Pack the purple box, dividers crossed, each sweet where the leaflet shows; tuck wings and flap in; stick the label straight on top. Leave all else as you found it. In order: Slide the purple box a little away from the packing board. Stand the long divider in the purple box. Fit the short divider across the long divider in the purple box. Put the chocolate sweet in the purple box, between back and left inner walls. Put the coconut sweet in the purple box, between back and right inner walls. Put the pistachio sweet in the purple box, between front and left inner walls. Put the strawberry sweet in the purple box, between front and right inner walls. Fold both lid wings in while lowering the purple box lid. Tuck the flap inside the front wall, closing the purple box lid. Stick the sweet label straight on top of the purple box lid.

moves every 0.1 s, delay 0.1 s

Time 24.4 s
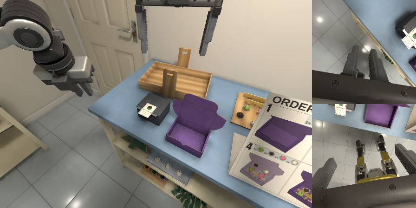C545 R508533316500600500599500489110e571491282 L444571325497595531600500508020e384510272

B501500503
B501500504
B500500504
B500500504
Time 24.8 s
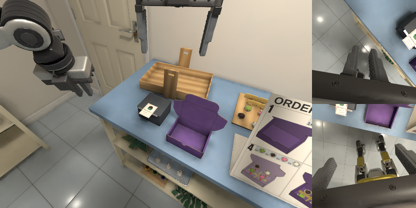C545 R508533316500600500599500489110e571491282 L444571325497595531600500508020e384510272

B500500505
B501500506
B501500506
B501500506
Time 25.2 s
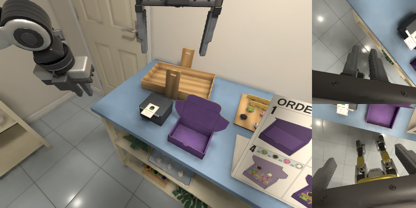C545 R508533316500600500599500489110e571491282 L444571325497595531600500508020e384510272

B501500507
B501500508
B501500508
B501501508
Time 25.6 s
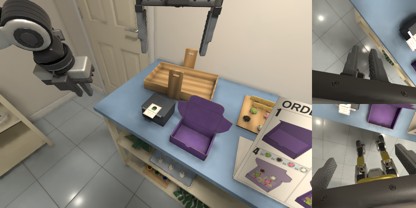C545 R508533316500600500599500489110e571491282 L444571325497595531600500508020e384510272

B501501508
B501500508
B501499509
B501500509
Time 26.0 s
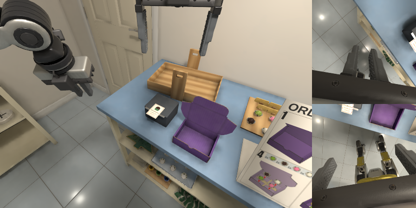C545 R508533316500600500599500489110e571491282 L444571325497595531600500508020e384510272

B501500509
L499500500 B501500509
B501500509
B501500509
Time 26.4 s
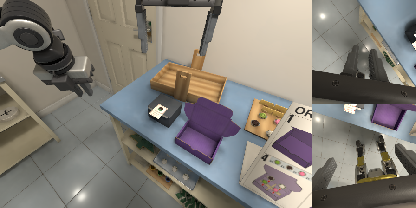C545 R508533316500600500599500489110e571491282 L444571325497595531600500508020e384510272

B501500509
B501500509
B501500509
B501500508
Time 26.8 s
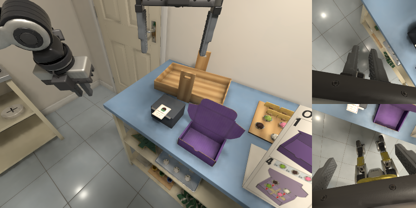C545 R508533316500600500599500489110e571491282 L444571325497595531600500508020e384510272

B501500508
B501500508
B501500508
B500500508
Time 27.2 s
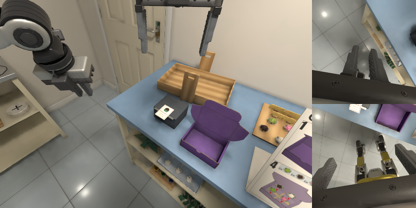C545 R508533316500600500599500489110e571491282 L444571325497595531600500508020e384510272

B500500507
B501500507
B501500506
B501500506
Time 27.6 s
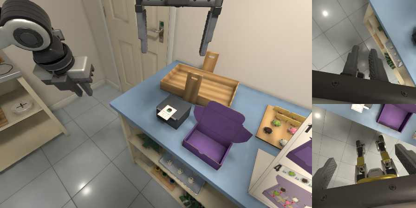C545 R508533316500600500599500489110e571491282 L444571325497595531600500508020e384510272

B501500505
B501500505
B500500505
B500500504
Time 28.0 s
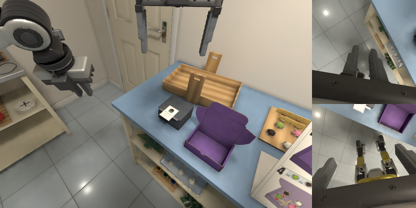C545 R508533316500600500599500489110e571491282 L444571325497595531600500508020e384510272

B500500503
B500500502
B500500502
hold
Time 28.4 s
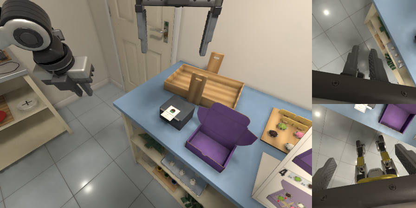C545 R508533316500600500599500489110e571491282 L444571325497595531600500508020e384510272

hold
B500500501
B501500503
B501500505
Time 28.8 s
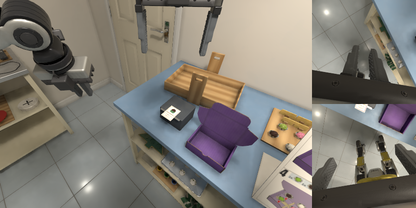C545 R508533316500600500599500489110e571491282 L444571325497595531600500508020e384510272

B501500507
B501500510
B501500512
B501500514
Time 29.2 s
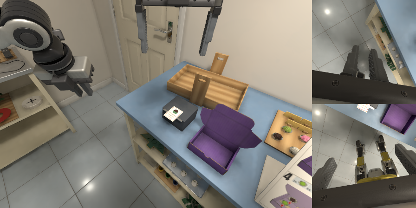C545 R508533316500600500599500489110e571491282 L444571325497595531600500508020e384510272

B502500515
B502500516
B502500517
B502500517
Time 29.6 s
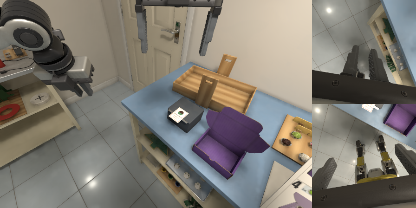C545 R508533316500600500599500489110e571491282 L444571325497595531600500508020e384510272

B502500516
B502500516
B502500515
B501500513
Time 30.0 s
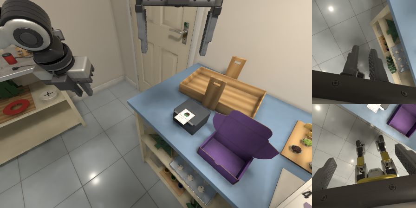C545 R508533316500600500599500489110e571491282 L444571325497595531600500508020e384510272

B501500510
B501500508
B501500506
hold
